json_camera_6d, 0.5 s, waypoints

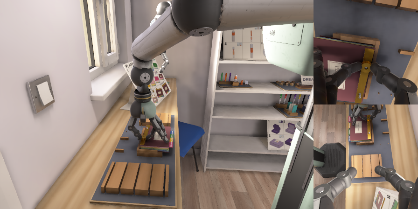R -5 -164 895, -5 97 -22, -100 -3 6, 31, tips 0 -25 145, 23 100 132, 0 24 147, -23 102 129. L -48 119 714, 0 92 38, -100 -1 1, 12, tips 0 16 144, 23 -84 143, 0 -14 145, -23 -78 145. Base. Camera 455, 0 -92 -38
{"right": {"position": [-0.005, -0.164, 0.895], "rotation": [-0.054, -0.221, -0.974, -0.998, -0.032, 0.062], "gripper": 0.031, "thumb": [0.000, -0.025, 0.145], "index": [0.023, 0.100, 0.132], "middle": [0.000, 0.024, 0.147], "ring": [-0.023, 0.102, 0.129]}, "left": {"position": [-0.048, 0.119, 0.714], "rotation": [-0.013, 0.384, -0.923, -1.000, -0.006, 0.012], "gripper": 0.012, "thumb": [0.000, 0.016, 0.144], "index": [0.023, -0.084, 0.143], "middle": [0.000, -0.014, 0.145], "ring": [-0.023, -0.078, 0.145]}, "base": [0.000, 0.000, 0.000]}

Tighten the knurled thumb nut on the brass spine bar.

{"right": {"position": [-0.011, -0.156, 0.900], "rotation": [0.031, -0.183, -0.983, -0.999, -0.043, -0.024], "gripper": 0.031, "thumb": [0.000, -0.025, 0.145], "index": [0.023, 0.104, 0.128], "middle": [0.000, 0.024, 0.147], "ring": [-0.023, 0.102, 0.129]}, "left": {"position": [-0.047, 0.118, 0.714], "rotation": [-0.031, 0.383, -0.923, -1.000, -0.010, 0.030], "gripper": 0.000, "thumb": [0.000, 0.000, 0.136], "index": [0.023, -0.087, 0.141], "middle": [0.000, 0.011, 0.132], "ring": [-0.023, -0.078, 0.145]}, "base": [0.000, 0.000, 0.000]}
